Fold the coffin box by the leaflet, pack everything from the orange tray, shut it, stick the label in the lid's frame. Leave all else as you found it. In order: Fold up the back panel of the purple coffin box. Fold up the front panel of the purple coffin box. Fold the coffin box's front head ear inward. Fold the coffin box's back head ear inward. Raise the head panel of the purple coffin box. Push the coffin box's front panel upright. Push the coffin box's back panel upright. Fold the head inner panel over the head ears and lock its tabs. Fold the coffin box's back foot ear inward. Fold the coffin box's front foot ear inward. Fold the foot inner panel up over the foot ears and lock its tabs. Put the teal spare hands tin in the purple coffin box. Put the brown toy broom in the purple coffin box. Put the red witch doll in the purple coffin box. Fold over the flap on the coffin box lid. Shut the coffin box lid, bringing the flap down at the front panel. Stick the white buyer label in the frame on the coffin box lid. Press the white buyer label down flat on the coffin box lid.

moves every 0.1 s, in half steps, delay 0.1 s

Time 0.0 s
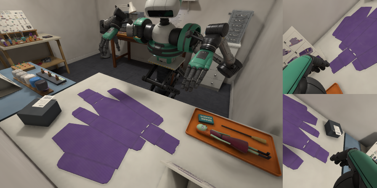C537 R456567453499600500436499423096t515488623i521606624m504606625r487607622l472604602e429547541 L557570370499600500564501577096t515512623i521394624m504394625r488393622l472396602e630575420

hold
R501490502e501512493 L501490502
R503474501498500501500e505520484 L502474504498500501500e504474504
R504456503e514518478 L502456504e505454506
R502450504e518512478 L503450501e506444508
R501460502e522510480 L500458500e506446508
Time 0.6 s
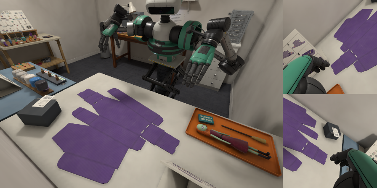C537 R456559453499600499436498423096t515488623i521606624m504606625r487607622l472604602e431550537 L557563370499600499564502577096t515512623i521394624m504394625r488393622l472396602e631567421

R498480496e521522479 L499478498502500499500e504460507
R496496496502500499500e517530480 L496496497e503482505
R496506497e509524487
hold
hold
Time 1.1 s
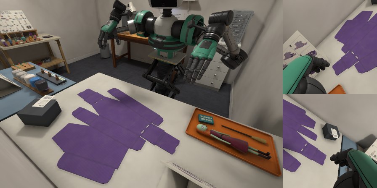C537 R455557452500600500436500424096t515488623i521606624m504606625r487607622l472604602e434555533 L556560369499600500564501577096t515512623i521394624m504394625r488393622l472396602e632563422

hold
hold
L498500501
L492502502500502500500
L482502504501506502500
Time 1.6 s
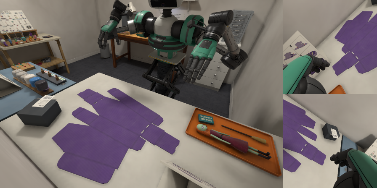C537 R456557452500600500436499424096t515488623i521606624m504606625r487607622l472604602e434555533 L556560370499600500564501577096t515512623i521394624m504394625r488393622l472396602e632562421

L472502507501510502500
L462504510499512503500
L451508513500514504500e485494487
L442510518500518504500e484492486
L435510521500520504500e480488483
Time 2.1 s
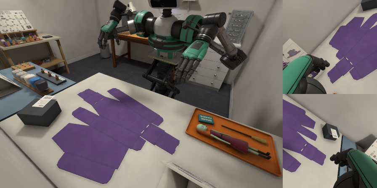C537 R456557453499600500436499424096t515488623i521606624m504606625r487607622l472604602e434555533 L544562373497600500573502568096t515512623i521394624m504394625r488393622l472396602e629561419

L429510524500522504500e478488482
L425512528500522504500e475484481
L425514533500524504500e475482481
L425516537500524504500e475480481
L427516538501524502500e475476481
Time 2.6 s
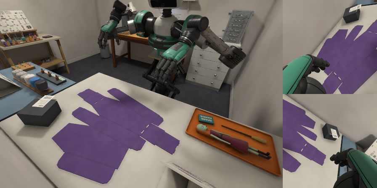C537 R456557453499600500436499424096t515488623i521606624m504606625r487607622l472604602e434555533 L527566380495600501584504554096t515512623i521394624m504394625r488393622l472396602e622558414

L432518538501524502500e478472482
L438520537501522502500e479468484
L444524536500520500500e481468485
L452522533498518501500e480468487
L461524528499516498500e486466489
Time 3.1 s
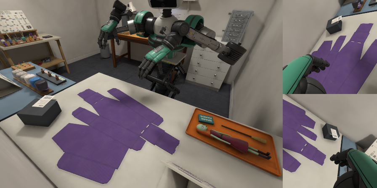C537 R456557453500600500436499424096t515488623i521606624m504606625r487607622l472604602e434555533 L512571389495600502593504537096t515512623i521394624m504394625r488393622l472396602e616550409

L468524525499514498500e487464491
L476526519499512498500e490466494
L482524513499510498500e491468495
L487522509498506496500e494470496
L492520506498504496500e492472497
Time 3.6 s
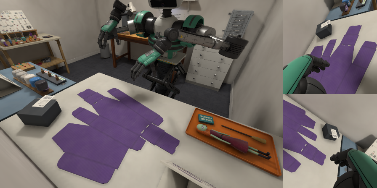C537 R456557452500600500436499424096t515488623i521606624m504606625r487607622l472604602e434555533 L506578393499600501596501528096t515512623i521394624m504394625r488393622l472396602e613542408

L496518504499504498500e497476499
L498514501499504498500e500480500
L500512500e500486500
Le503490501
L500504500
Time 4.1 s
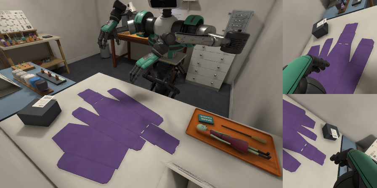C537 R456557452500600500436499424096t515488623i521606624m504606625r487607622l472604602e434555533 L505581393500600500597500526096t515512623i521394624m504394625r488393622l472396602e613537408

hold
hold
hold
hold
R503502496502498499500
R507508483503494496500e502494490
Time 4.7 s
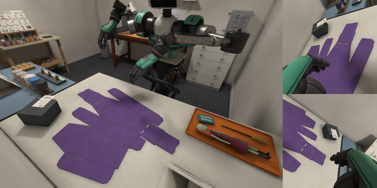C537 R456557452500600500436500423096t515488623i521606624m504606625r487607622l472604602e434555533 L505581393500600500597500526096t515512623i521394624m504394625r488393622l472396602e613537408

R514518464506490495500e502488481
R519528444507486492500e502480472
R524540430510482488500e505474464
R524550419509480487500e507466461
R520558414509482487500e510460457
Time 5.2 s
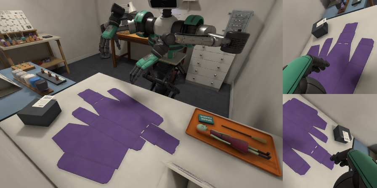C537 R461565438507599508447511416096t515488623i521606624m504606625r487607622l472604602e436549526 L505581393500600500597500526096t515512623i521394624m504394625r488393622l472396602e613537408

R510564412508486489500e512454456
R493566414507492492500e515450454
R473558418e517446458
R451550424498502501500e519446462
R435536432494506505500e520446468
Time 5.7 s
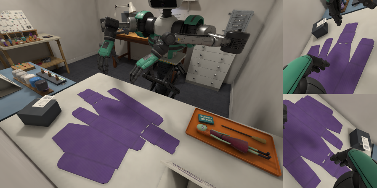C537 R456582416512598515453518414096t515488623i521606624m504606625r487607622l472604602e440537514 L505581393500600500597500526096t515512623i521394624m504394625r488393622l472396602e613538408

R422520442490508507500e519450475
R420504455489508510500e518452482
R425494466490508512500e516460488
R440490474490508512500e513472489
R461492484e507486496
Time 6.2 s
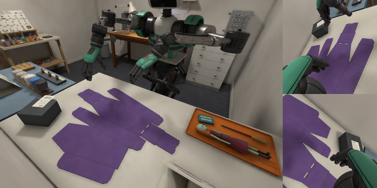C537 R439582407505600508447509416096t515488623i521606624m504606625r487607622l472604602e444527509 L505581393500600500597500526096t515512623i521394624m504394625r488393622l472396602e613537408

R482494491496502504500e503492501
R495496498
hold
hold
hold
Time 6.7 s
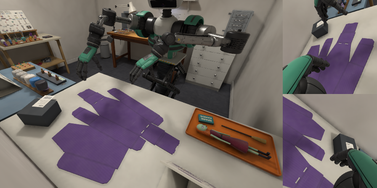C537 R437582406503600506446507416096t515488623i521606624m504606625r487607622l472604602e445526509 L505581393500600500597500526096t515512623i521394624m504394625r488393622l472396602e613538408

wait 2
B503501501
B510502503
B518503506
B526504508
B531505509
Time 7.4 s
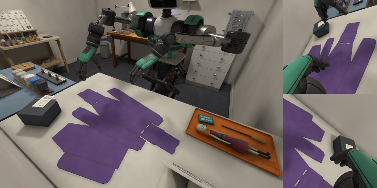C537 R436581401503600506447506416096t515488623i521606624m504606625r487607622l472604602e442526502 L505581389499600500596501527096t515512623i521394624m504394625r488393622l472396602e611538403

B534506510
B534506511
B532505510
B527504508
B521503506
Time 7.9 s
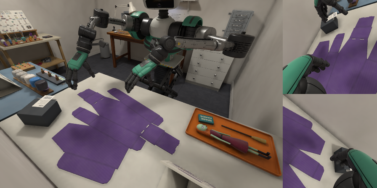C537 R432582381503600506450507414096t515488623i521606624m504606625r487607622l472604602e434526484 L501581372500600500595500530096t515512623i521394624m504394625r488393622l472396602e607538391

B513502504
hold
hold
R502496506
hold
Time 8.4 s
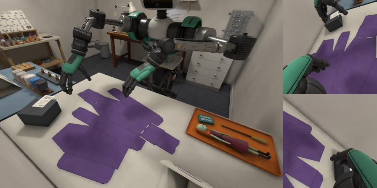C537 R431582377503600506451507413096t515488623i521606624m504606625r487607622l472604602e433526480 L500581368500600500595500531096t515512623i521394624m504394625r488393622l472396602e606537388

hold
hold
hold
hold
hold
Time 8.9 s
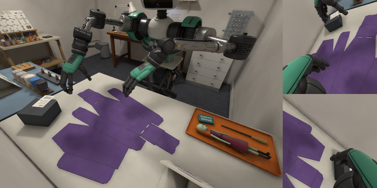C537 R431582377503600506451507413096t515488623i521606624m504606625r487607622l472604602e433526480 L500581368500600500595500531096t515512623i521394624m504394625r488393622l472396602e606538388

E488511
E466529
E447546
E444548
E460534
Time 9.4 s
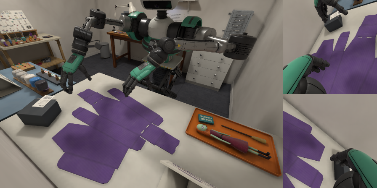C537 R431582377503600506450507413096t515488623i521606624m504606625r487607622l472604602e433526480 L500581368500600500595500531096t515512623i521394624m504394625r488393622l472396602e606538388

hold
hold
hold
hold
hold
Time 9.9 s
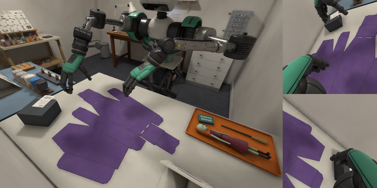C537 R431582377503600506450507413096t515488623i521606624m504606625r487607622l472604602e433526480 L500581368500600500595500531096t515512623i521394624m504394625r488393622l472396602e606538388

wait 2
Li499500500m500510500r500504501
Li497500500m500534493r500524499l501512505
Li495500500m501555471r501558481l504543504
Li495500500m502550457r502560455l507563481
Lm502528461r503539449l506551456
Lr501512466l503523456
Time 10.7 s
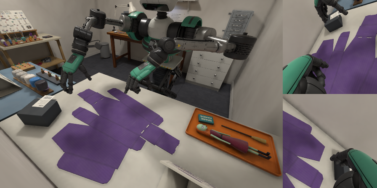C537 R431582377503600506451507413096t515488623i521606624m504606625r487607622l472604602e433526480 L500581368500600500595500531072t515512623i515395624m506456582r490460575l479462576e606538388

Lm501503492r501501488
Lm500500495r500500497l500500494
Lm500500496r500500498l501500498
Lr500500498l501500498
Lm500500499r500500498l500499497
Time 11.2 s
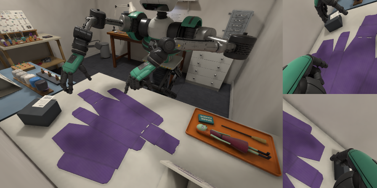C537 R431582377503600506450507413096t515488623i521606624m504606625r487607622l472604602e433526480 L500581368500600500595500531072t515512623i515395624m506457574r490460567l479461560e606538388

Lr500500498l500500499
Ll500500499
Rm500499500 Lr500499499
Ri498500500m500485500r500492501l500499501
Ri496500500m500453485r500462496l502480507
Ri495500500m501445465r502437471l505448499
Rm502457453r502446450l507437471
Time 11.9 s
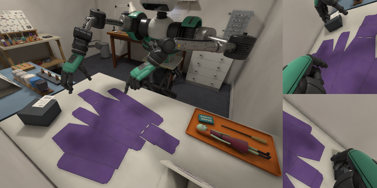C537 R431582377503600506450507413081t515488623i517606624m504562611r487568617l474582609e433526480 L500581368500600500595500531072t515512623i515395624m506457574r490460566l479461559e606538388

Ri498500500m502481463r502472451l505457452
Rr501495472l502486460
Rl500500484
Rr500501497l501500498
Rr500500498l501500498
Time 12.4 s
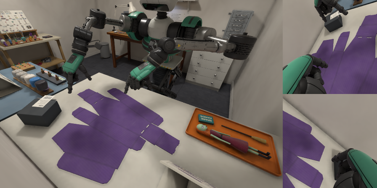C537 R431582377503600506450507413072t515488623i516605624m506543574r490540566l479538561e433526480 L500581368500600500595500531072t515512623i515395624m506457574r490460566l479461559e606538388

Rl501500498
hold
Rl500500499
R500500500t500502500i500499500l500501499
R499510498t500507502i500493502 L501510502
R495522494 L501524502
R494532492t500518503i500483503m500500498r500500499l500500498 L501534502
R493534490t500504500i499496500m500501500r500500501l500500499 L500534500
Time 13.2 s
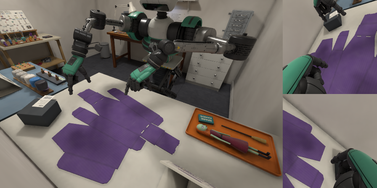C537 R430586376503600506450507413053t515500626i516593627m506543573r490540565l479539559e433528479 L500586368500600500595500531072t515512623i515395624m506457574r490460566l479461559e606539388

R493532490t500501499r500500501 L501534502
R496532491t500508500i500491500m500500499r500500499l500500499 L503534500
R496532491t500497499i500502499m500500501r500501500l500500501 L501534502
R494532492t500498499r500501500 L501534502
R493532490t500494499m500500501r500500501 L501534502
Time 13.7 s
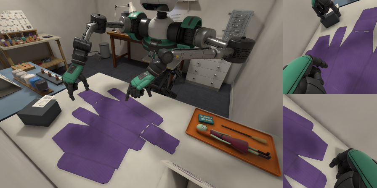C537 R428595373503600506451507413055t515499624i515594625m506544575r490541566l478539560e434533476 L500595368500600500595500531072t515512623i515395624m506457574r490460566l479461559e607542388

R493532490i500503500 L503534500
R493532490 L503534500
R494530492 L501532502
R498522494 L501522502
L501510502
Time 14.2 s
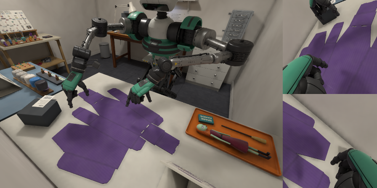C537 R427602371503600506451507413057t515498624i515596626m506544574r490540566l478539560e436537474 L500602368500600500595500531072t515512623i515395624m506457574r490460566l479461559e607544388

hold
hold
hold
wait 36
R500504500e502496499 L499504498
R495532496e507510492 L494536495500498500500e489504496
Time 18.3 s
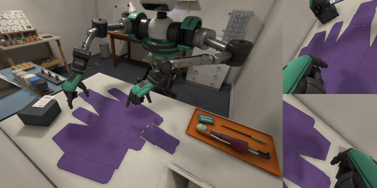C537 R427602371503600506451507413057t515498624i515596626m506544574r490540566l478539560e436537473 L501602368500600500595500531072t515512623i515395624m506457574r490460566l479461559e607544388

R491562492e513532488 L491570492
R490578493e515544484 L491576492500498500500
R491572492e518540484 L494562495
R495556496 L497544500
R499538498 L501534502
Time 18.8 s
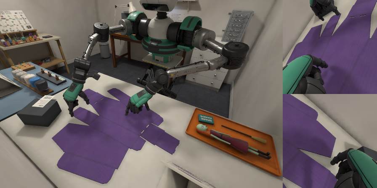C537 R425618369503600507451507413057t515498624i515596626m506544574r490540566l478539560e440546470 L499618366500600500595500533072t515512623i515395624m506457574r490460566l479461559e602548387

R500520500 L501520502
hold
hold
hold
hold
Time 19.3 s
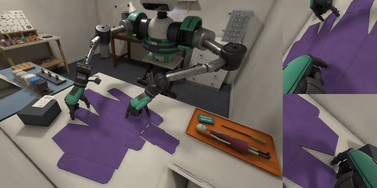C537 R425619369502600504450505413057t515498624i514595626m506544574r490540566l478539560e440547470 L499619367500600500594501533072t514513623i515394623m506457574r490460566l479461559e602549387

Ri501501500 Li501501500
Lt501499500
hold
Rt500503500i501499500 Lt502499501
Rt500506499i501493497
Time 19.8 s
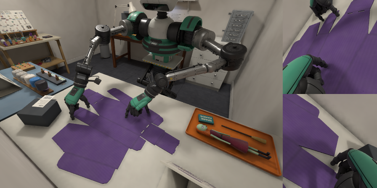C537 R425619369502600504450505413055t515499624i514595625m506544574r490540566l478539560e440547470 L499619367500600500594501533073t515513623i515394623m506457574r490460566l479461559e602549387

R501514502t500510494i501489491 Lt502498501i502501501
Rt500512486i501486487 Li502503501
R502512503503500498500t500512484i501485486 Li501504501
R500508503t500505490i500495492 Li501505502
R501506502t501505494i500501502 Lt501497501i500506502
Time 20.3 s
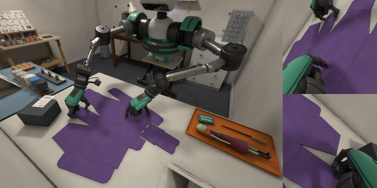C537 R425622369503600506451506413032t516515609i516579610m506544574r490540566l478539560e441548469 L499619366499600500595501533073t515514622i516395624m506457574r490460566l479461559e602549387

R500506500t500506498i500496500m500500499r500500499l501500499 L503508500i500507502
R499506498t501514497i502487497m500500497r500500497l501500497 Lt501496501i500508502
R500512500t502520494i504478489 Li500508502
R500510500t502517494m500500497r500500497l501500497 Li500509502
R500506500t500490501i499509501m500500502r500500502l500500502 Lt500496501i500510502
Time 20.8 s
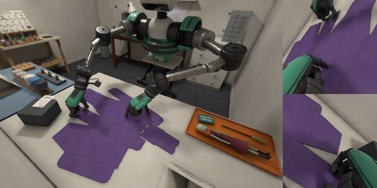C537 R425624369503600506451507413001t518535602i519559602m506544571r490540563l479539557e441549469 L498619366499600500595501532071t516513623i516398624m506457574r490460566l479461559e602549387

Rm500500502r500500502l500500502
Li500511503
Ri498509502m500500501r500500501l500500501
R499504498i499506501m500500501
Ri499506502
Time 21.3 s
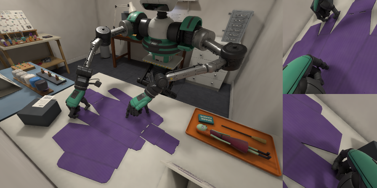C537 R425623369503600505451506413027t516518607i516575606m506544574r490540566l479539559e441549469 L498619366498600499595502533068t515512623i515400625m506457574r490460566l479461559e602549387

hold
Ri499505502 Li500508501
hold
Ri499505502 Lt500497500i500507501
Li501507502
Lt501497500i501508502
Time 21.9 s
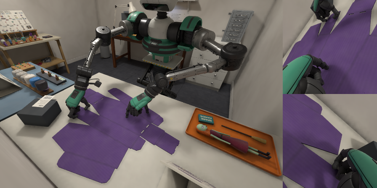C537 R425623369503600505451506413027t517518607i516576607m506544574r490540566l479539559e441549469 L499619367498600499595502533067t516510623i515400625m506457574r490460566l479461559e602549387

Lt501496501
Rt500498500i499507502 Li501509502
R500500500t499492508i498514510
R500496500t498489514i498523517 Lt500497501
R498494501t498485516i499522517
R497502502t499488510i501517511
R496512501t501491504i502518503
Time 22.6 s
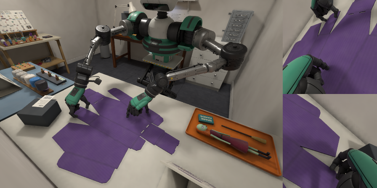C537 R425619369502600504451504413048t515504622i514590626m506544574r490540566l479539559e440547470 L499619367498600499594502533063t515508623i516402626m506457574r490460566l479461559e602549387

R496504498t502496501i502505499 Lt501500500i500506501
R499498498t501498500 Li500504501
R500492500t499499500i500504499
R502488499i500502499 Li500502500
R500486500t499500500i499499500
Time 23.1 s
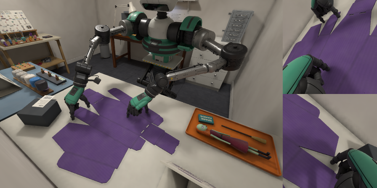C537 R425618369503600505451506413058t515498624i516598626m506544574r490540566l479539559e440546470 L498619367498600499595502532063t516508623i516405627m506457574r490460566l479461559e603549387

R499486498i499498500 Li499500500
R497484500 Li499500500
R499486498
R499486498
Lt500499500i499499500
